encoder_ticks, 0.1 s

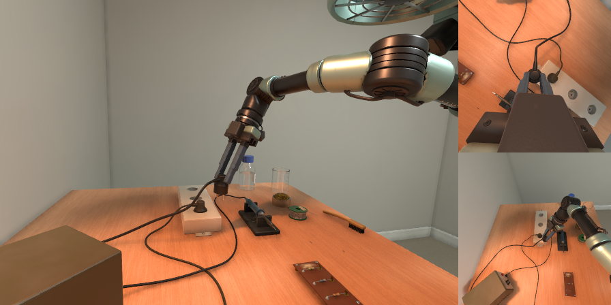R joints -95 103 97 80 -76 -89 -109, 297 513 149, -18 43 -88, 84 54 9, 21. Torso joints 495. Camera -258 650 291, 96 -26 -14, -25 -97 3
962,3222,3152,2960,1178,1037,810,21,495

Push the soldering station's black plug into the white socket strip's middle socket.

1037,3210,3148,2860,1182,1085,944,0,497
